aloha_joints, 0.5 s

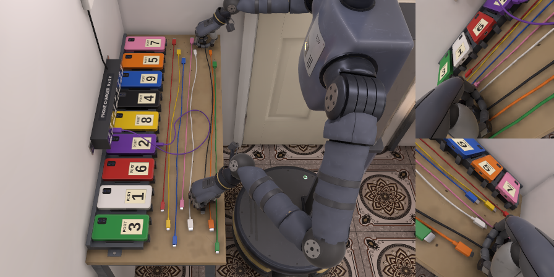R joints -19 42 12 95 53 -46 -17, 416 -463 -4, 1 0 -100, 99 12 1, 0, tips 18 41 107, 19 54 108, 6 43 74, -10 40 66, -22 39 60. L joints 9 51 -56 118 -4 -70 66, 396 241 -3, 1 16 -99, -100 -2 -1, 0, tips 17 -40 107, 19 -54 108, 6 -43 74, -10 -40 66, -21 -39 59. Torso joints 819. Base. Camera 368 805 1144, 2 -58 -82, -100 -3 0
[0.166, 0.884, -0.975, 2.062, -0.066, -1.217, 1.158, 0.00, 0.017, -0.040, 0.107, 0.019, -0.054, 0.108, 0.006, -0.043, 0.074, -0.010, -0.040, 0.066, -0.021, -0.039, 0.059, -0.328, 0.728, 0.205, 1.658, 0.933, -0.811, -0.292, 0.00, 0.018, 0.041, 0.107, 0.019, 0.054, 0.108, 0.006, 0.043, 0.074, -0.010, 0.040, 0.066, -0.022, 0.039, 0.060, 0.819, 0.000, 0.000, 0.000]

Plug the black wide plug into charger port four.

[0.165, 0.881, -0.980, 2.054, -0.062, -1.217, 1.156, 0.00, 0.021, -0.062, 0.092, 0.024, -0.034, 0.094, 0.007, -0.043, 0.071, -0.010, -0.040, 0.063, -0.020, -0.040, 0.056, -0.325, 0.726, 0.200, 1.649, 0.932, -0.812, -0.294, 0.00, 0.021, 0.062, 0.091, 0.023, 0.035, 0.093, 0.006, 0.043, 0.069, -0.010, 0.040, 0.061, -0.020, 0.039, 0.056, 0.819, 0.000, 0.000, 0.000]
